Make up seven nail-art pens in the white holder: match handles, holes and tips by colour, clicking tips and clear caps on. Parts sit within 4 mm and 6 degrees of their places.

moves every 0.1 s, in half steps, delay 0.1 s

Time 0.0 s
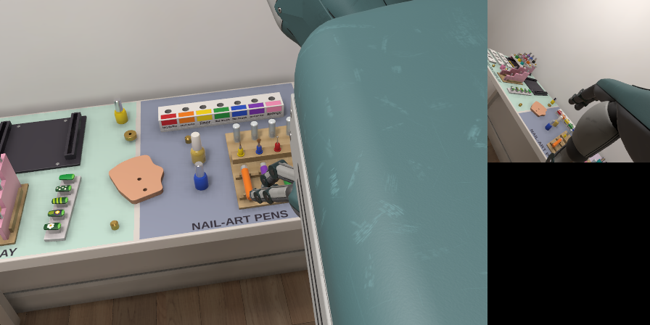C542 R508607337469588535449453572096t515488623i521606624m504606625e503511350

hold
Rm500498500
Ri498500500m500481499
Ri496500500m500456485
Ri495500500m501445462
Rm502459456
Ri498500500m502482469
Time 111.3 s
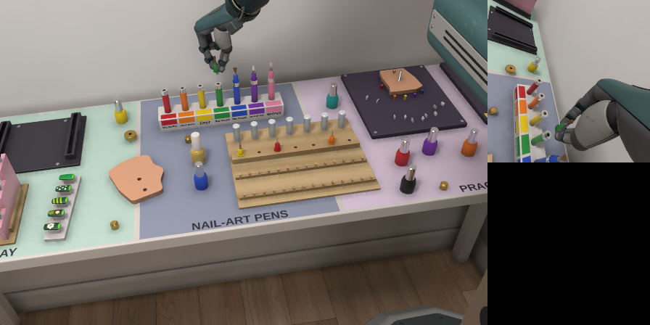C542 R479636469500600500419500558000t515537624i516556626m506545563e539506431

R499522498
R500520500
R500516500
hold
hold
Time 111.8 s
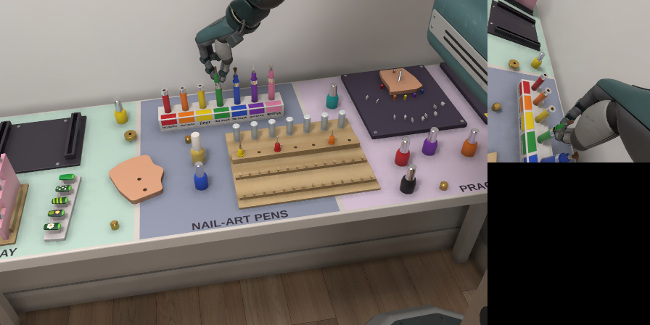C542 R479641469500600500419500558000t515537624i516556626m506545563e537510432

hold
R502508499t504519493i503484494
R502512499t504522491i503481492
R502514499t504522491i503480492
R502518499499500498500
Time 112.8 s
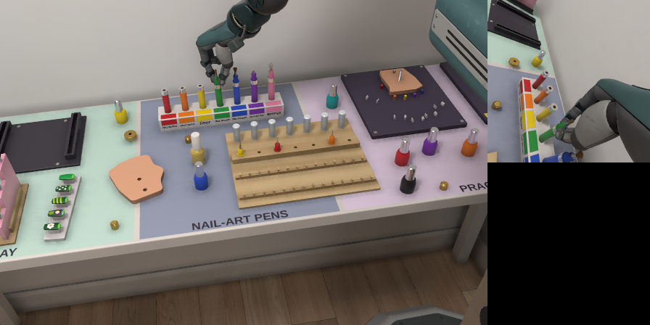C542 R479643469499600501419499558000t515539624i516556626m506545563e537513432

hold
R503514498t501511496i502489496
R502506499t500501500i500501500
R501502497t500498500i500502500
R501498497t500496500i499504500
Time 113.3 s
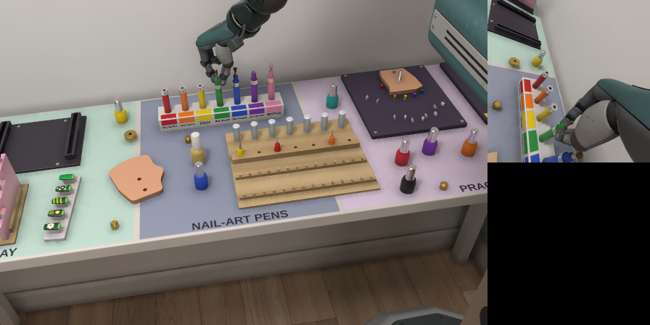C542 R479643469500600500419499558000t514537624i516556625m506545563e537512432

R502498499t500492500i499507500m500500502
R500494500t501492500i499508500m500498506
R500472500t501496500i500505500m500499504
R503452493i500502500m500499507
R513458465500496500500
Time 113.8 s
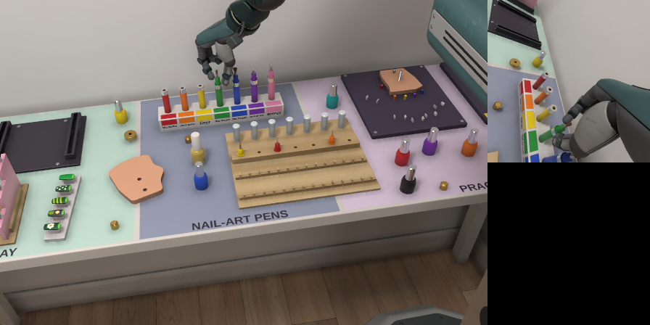C542 R479641469500600500419500558011t515528624i515565625m506544567e538510432

R523482431500490500500m500500505
R527512404500486500500
R531536392500484500500m500500502
R533552391500484500500
R530556398500484500500
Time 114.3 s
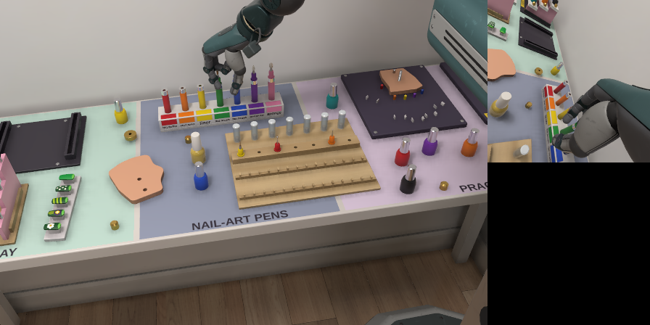C542 R485639450500600501414500551011t515529624i515565625m507544573e536503424

R522552422499488498500
R514544449499492498500
R506524477
R502508492
hold
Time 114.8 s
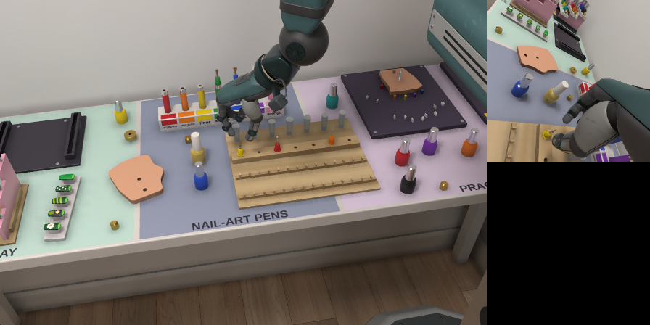C542 R491651433500600500409500542011t515529624i515565625m507543574e530511419

hold
hold
hold
hold
hold
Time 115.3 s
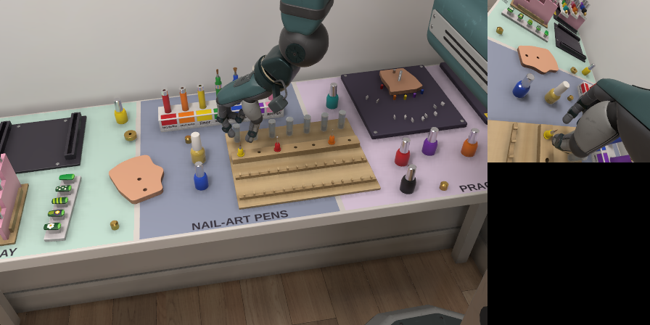C542 R491651433500600500409500542011t515529624i515565625m507543574e530511419

hold
hold
R499510498
R499520498
R499530498500500500500
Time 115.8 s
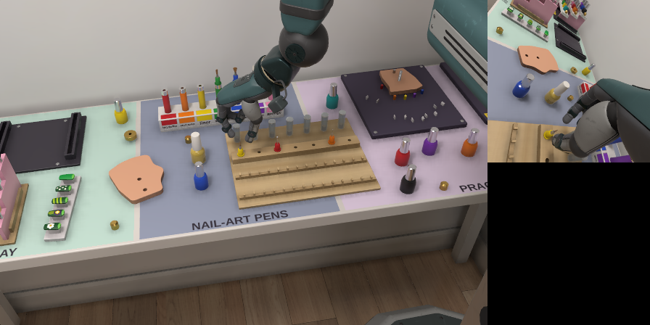C542 R490651433500600500409500542011t515529624i515565625m507543574e530511419

R501536497
R499532498
R502524499
R500512500
hold
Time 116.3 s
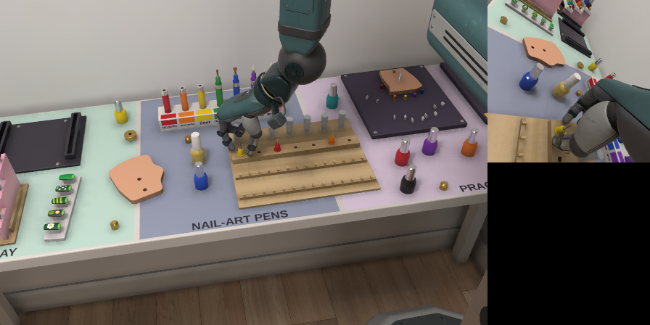C542 R490659433500600500409500542011t515529624i515565625m507543574e528519419

hold
R502500499
Rt500505500i500495500
hold
Ri500495500
Rt500504500i501495500
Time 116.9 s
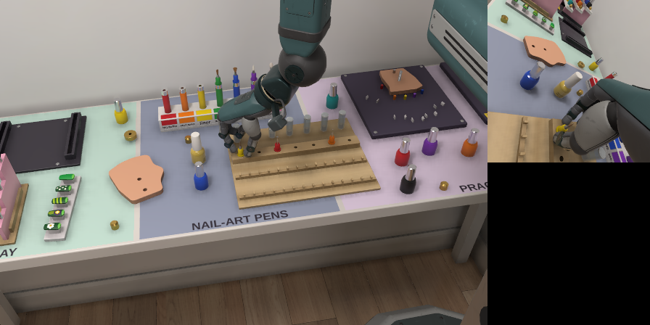C542 R490660432500600500409500542005t515533624i515561626m507543574e528519419

Rt500504500i501495500
Rt500504500i501494500
Rt500501500i500497500
Rt500504499i500495498
Rt500509497i501491496m500500497
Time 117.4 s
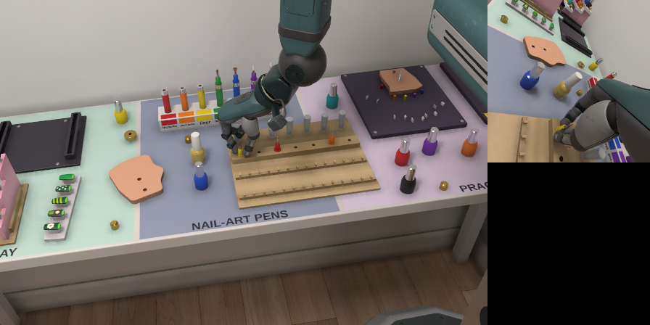C542 R490660432500600500409500542000t515535625i516557626m507543574e528519419

Rt501512495i502489495
R499496503m500500497
R497480507t501512496i502488496m500500497
R493460514500502500500m500500497
R476442540500506500500m500500497
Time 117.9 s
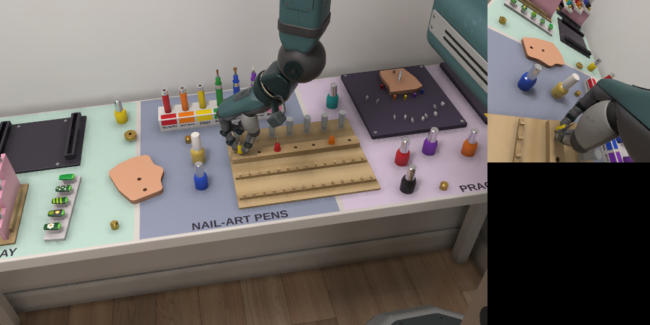C542 R490657433500600500409500542000t515537624i516556625m507544570e528518420

R460434570500510500500
R449434590500512500500m500500497
R447436596500512500500
R447440596500512500500
R450448594500510500500t502511497m500500497
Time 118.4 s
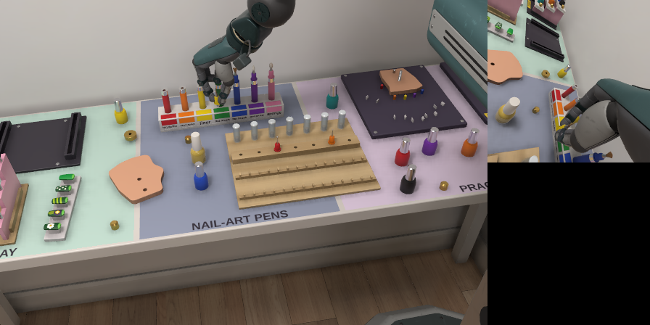C542 R478640453500600500414500551000t515537624i516556625m507544566e534507424

R461470577500508500500
R474490554
R487500528501502502500t502512496i502489496m500501499
hold
hold
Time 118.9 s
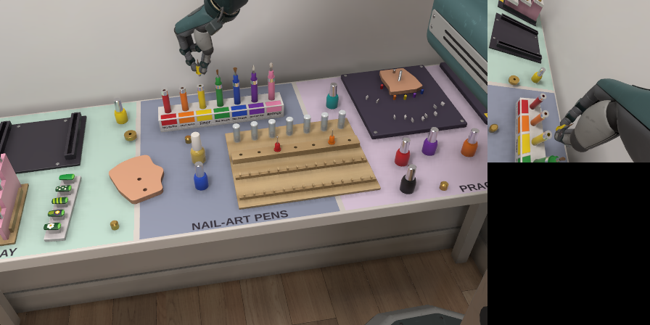C542 R470635468500600500416500555000t515537624i516556625m507544563e536508429

hold
R499512498
R498524497
R498526497
R499522498
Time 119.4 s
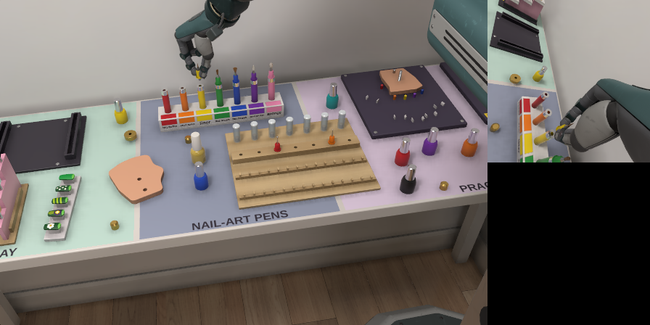C542 R470638467500600500416500555000t515537624i516556625m507545563e536510429

R499518498
R502516499
R500510500
hold
hold
